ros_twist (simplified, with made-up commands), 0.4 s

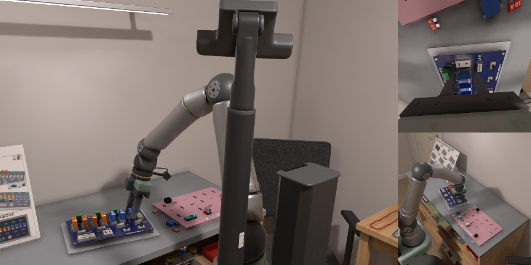R 481 78 48, 6 26 -96, -98 21 0, 41. Base. Camera -530 623 625, 75 -61 -25, -62 -78 4

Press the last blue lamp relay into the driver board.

twist: {linear: {x: -0.004, y: -0.004, z: 0.059}, angular: {x: 0.00, y: -0.01, z: 0.01}}
gripper: {position: 0.041}
cmd_vel: {linear: {x: 0.000, y: 0.000}, angular: {z: 0.000}}
